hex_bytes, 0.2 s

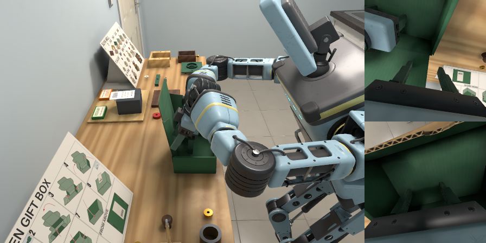R 7 714 899, -10 100 1, -9 0 -100, 70. L -47 591 776, -49 87 3, -5 0 -100, 64. Base. Camera 729, -2 56 83, 100 4 0

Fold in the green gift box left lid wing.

7F48007A88008008005E19C38096FD7F68958026A6800800800
